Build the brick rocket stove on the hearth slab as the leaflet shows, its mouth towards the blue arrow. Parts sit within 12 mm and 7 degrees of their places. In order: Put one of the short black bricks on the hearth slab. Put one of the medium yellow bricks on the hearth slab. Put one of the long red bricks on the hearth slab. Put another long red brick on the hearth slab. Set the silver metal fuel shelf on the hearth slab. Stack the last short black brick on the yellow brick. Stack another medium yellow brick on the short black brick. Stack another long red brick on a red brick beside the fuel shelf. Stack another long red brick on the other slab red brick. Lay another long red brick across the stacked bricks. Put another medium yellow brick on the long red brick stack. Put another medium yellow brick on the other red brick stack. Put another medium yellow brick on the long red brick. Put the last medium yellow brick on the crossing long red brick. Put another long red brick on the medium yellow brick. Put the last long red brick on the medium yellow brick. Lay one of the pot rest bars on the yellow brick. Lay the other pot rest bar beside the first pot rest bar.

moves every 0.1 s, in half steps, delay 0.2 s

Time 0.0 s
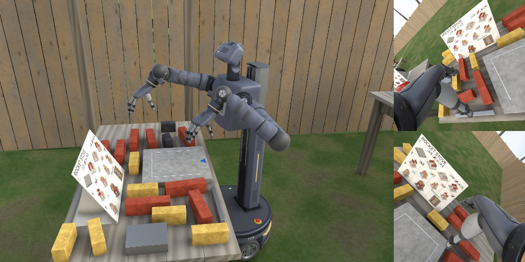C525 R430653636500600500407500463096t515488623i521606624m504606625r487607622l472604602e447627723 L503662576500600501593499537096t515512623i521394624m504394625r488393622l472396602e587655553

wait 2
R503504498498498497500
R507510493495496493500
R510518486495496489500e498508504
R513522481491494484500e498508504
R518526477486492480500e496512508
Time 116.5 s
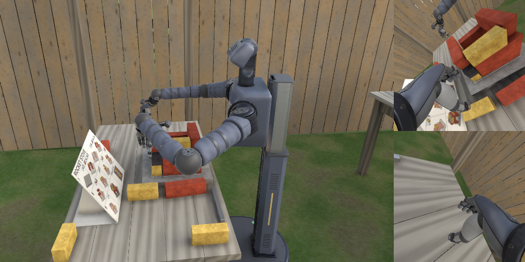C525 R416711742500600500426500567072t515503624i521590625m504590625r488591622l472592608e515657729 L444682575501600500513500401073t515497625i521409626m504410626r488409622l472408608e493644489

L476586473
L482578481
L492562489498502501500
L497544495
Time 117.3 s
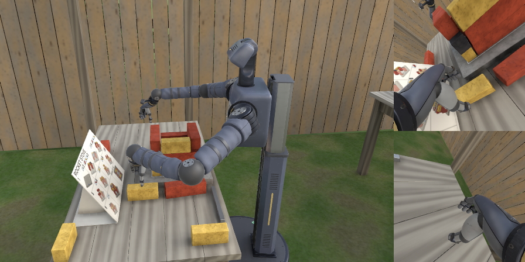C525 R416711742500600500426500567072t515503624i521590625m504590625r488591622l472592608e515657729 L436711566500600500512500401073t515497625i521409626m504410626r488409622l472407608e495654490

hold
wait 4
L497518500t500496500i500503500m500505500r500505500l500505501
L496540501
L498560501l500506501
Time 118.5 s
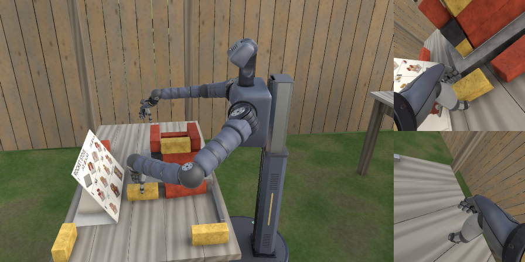C525 R416711742500600500426500567072t515503624i521590625m504590625r488591622l472592608e515657729 L435724566500600500512500401062t515492625i521413626m504417626r488416622l472416609e495659492

Lt500496500i500503500m500506500r500505500l500505500
L500500500t500496500i500504500m500506500r500505500l500504500
Lt500496500i500504500m500501500r500505500l500505500
Lt500496500i500504500m500500499r500505500l500505500
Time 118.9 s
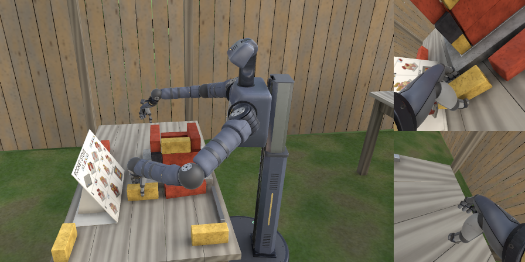C525 R416711742500600500426500567072t515503624i521590625m504590625r488591622l472592608e515658729 L435727566500600500512500401053t515488625i521417626m504423626r488422622l472422609e494660493

Lt500501500i500505500r500500499l500505500
Li500506499l500499500
Li500506500
Lt500499500i500501500l501500500
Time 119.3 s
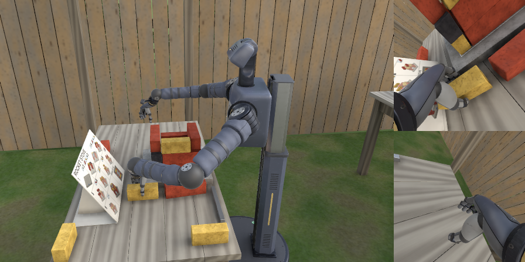C525 R416711742500600500426500567072t515503624i521590625m504590625r488591622l472592608e515658729 L435727566500600500512500401049t515487625i521423626m504423625r487424622l472425609e494660493

Lt501487498i500506499m500503499
Lt502475495i500513497m500507498r500502500
Lt502468492i499518496m500509498r500504500l500502500
Lm500509498
Lt502469492i499519496m500511498r500505500
L500490500
L500472500m500510498
L500446500
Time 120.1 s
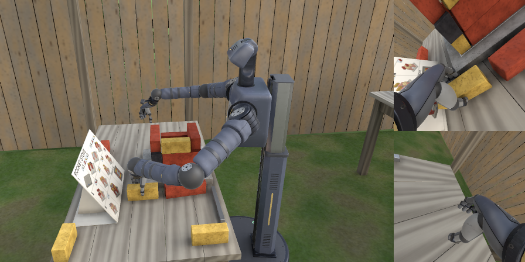C525 R416711742500600500426500567072t515503624i521590625m504590625r488591622l472592608e515658729 L435727566500600500512500401044t515483624i521424625m504424625r487424621l472424609e495660493

L500418503
L503398505500498500500r501505499l500502500
L503386508500496500500
L504388509500496500500e496454488
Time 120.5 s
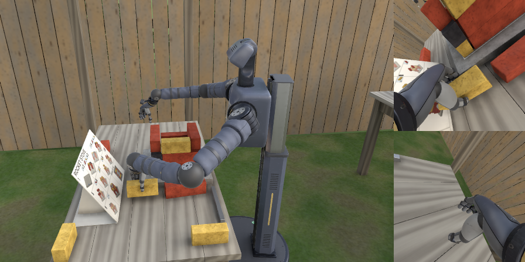C525 R415711742500600500426500567072t515503624i521590625m504590625r488591622l472592608e515658729 L435718566500600500512500401044t516484624i521425625m504425625r487425622l472425609e495657491

L508390514500496500500e494456492
L512392521500496500500e492460496
L516392526500496500500t500467492r500504499l500502500e490462500
L519396533502496499500e486462505
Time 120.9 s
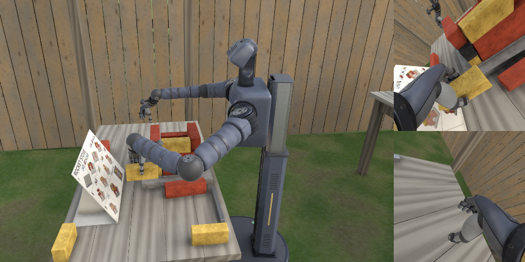C525 R416711742500600500426500567072t515503624i521590625m504590625r488591622l472592608e515657729 L436696567500600499515499401044t516484624i521425625m504425625r488425621l472426609e494648488

L522400541502496499500e483464510
L528408549500496500500e475466520
L532412558500496500500e471464525
L537420565500496500500t499467491l501502500e469462529
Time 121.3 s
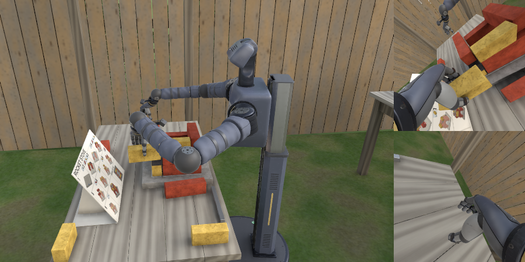C525 R416711742500600500426500567072t515503624i521590625m504590625r488591622l472592608e515657729 L440675574500600500518500402044t516484625i521425626m504425625r487425621l472426609e491640490

L541428571500496500500e467462536
L543438577500496500500e464468543
L545444581500496500500e463468548
L548454584500496500500e464466553
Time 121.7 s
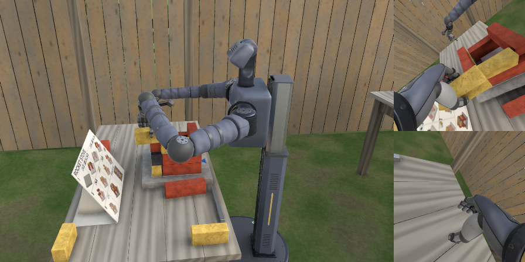C525 R416711742500600500426500567072t515503624i521590625m504590625r488591622l472592608e515658729 L447659588500600500521499402044t516484625i521425626m504425625r487425621l473426609e484633496

L550462587502496499500e466464556
L551470589502496499500e467468563
L552476590500496500500e468466572
L551482592501496502500t498468491l500501500e470470575
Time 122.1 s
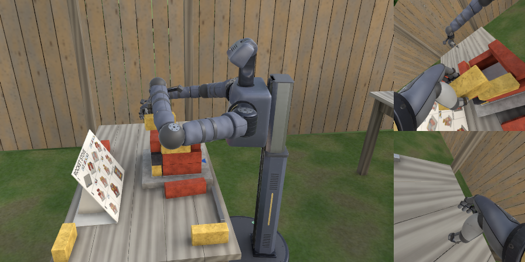C525 R416711742500600500426500567072t515503624i521590625m504590625r488591622l472592608e515657729 L457650606500600500524500403044t516484625i521425626m504425625r487425621l473426609e477626508

L551488592501496502500e474474580
L549496585502496499500e480476578
R502500499 L545508576502496499500e485482572
L535514559e489494557
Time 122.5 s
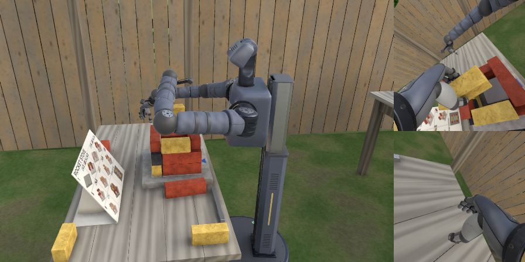C525 R416711742500600500426500567072t515503624i521590625m504590625r488591622l472592608e515657729 L467647625500600500527500404044t515484625i521425625m504425625r487425621l472426609e470620524

L524520537500498500500e492502537
L513516518e496506518
L503506505e499500506
L502496499e500500500
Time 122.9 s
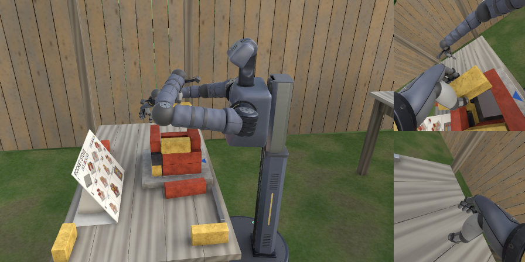C525 R416711742500600500426500567072t515503624i521590625m504590625r488591622l472592608e515657729 L475651639500600500530500404044t515484625i521425625m504425625r487425621l472426609e467618537

Le500496497
hold
B503500495
B512500481
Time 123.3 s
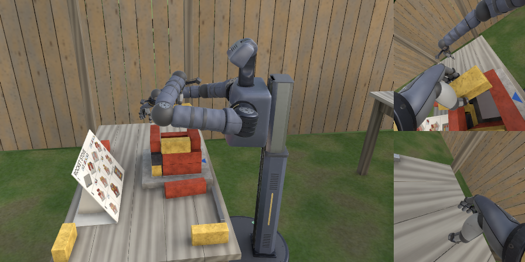C525 R416711742500600500426500567072t515503624i521590625m504590625r488591622l472592608e515657729 L475653639500600500530500405044t515484625i521425625m504425625r487425621l472426609e467619538

R501500502 B523499462
R499504506 L496496505500500500500 B530499449
B531498448
B527499457
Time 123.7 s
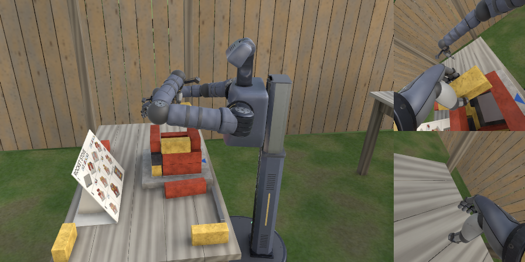C525 R419710750500600501430499571072t515503624i521590625m504590625r488591622l472592608e517657732 L473652644500600500525500403044t515484625i521425625m504425625r487425621l472426609e459618544

B516500475
R504492492 L506490491
R502490489
R503492493
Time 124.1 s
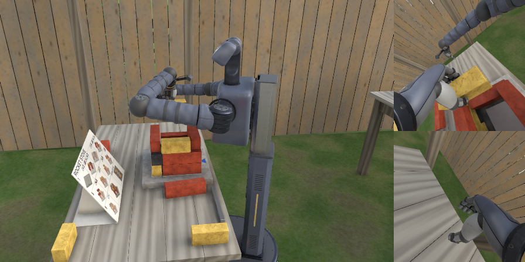C525 R427712770500600500439501580072t515503624i521590625m504590625r488591622l472592608e523657739 L467653659500600500512499401044t515484625i521425625m504425625r487425621l472426609e441618560

hold
hold
hold
hold
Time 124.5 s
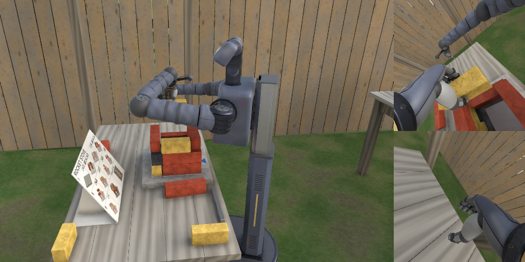C525 R427711769500600500439500579072t515503624i521590625m504590625r488591622l472592608e523657739 L468652657500600500512500401044t515484625i521425625m504425625r487425621l472426609e442618559

hold
L502504499
L500516500
L500530497
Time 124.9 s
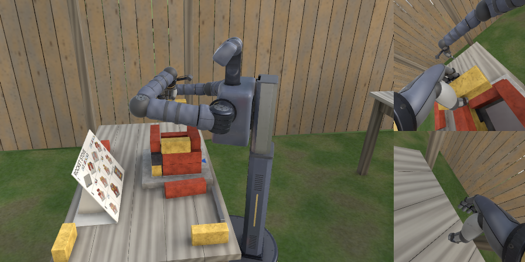C525 R427711769500600500439500579072t515503624i521590625m504590625r488591622l472592608e523657739 L468653657500600500512500401044t515484625i521425625m504425625r487425621l472426609e442618559

L502534496
L502530496
L500520497
L502508499
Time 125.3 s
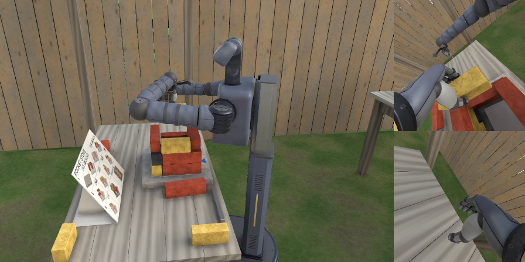C525 R427711769500600500439500579072t515503624i521590625m504590625r488591622l472592608e523657739 L467659657500600500512500401044t515484625i521425625m504425625r487425621l472426609e441622558

hold
hold
hold
hold
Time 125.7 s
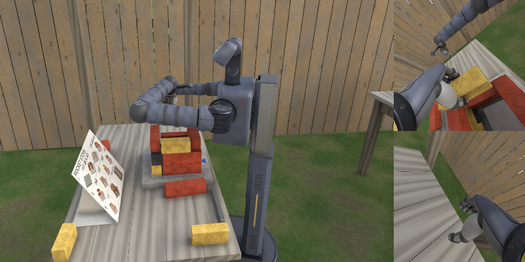C525 R427711769500600500439500579072t515503624i521590625m504590625r488591622l472592608e523657739 L467663657500600500512500401044t515484625i521425625m504425625r487425621l472426609e441625558

L500504500499500498500
L497518500498500497500
L497536500
L500546500
L502552499
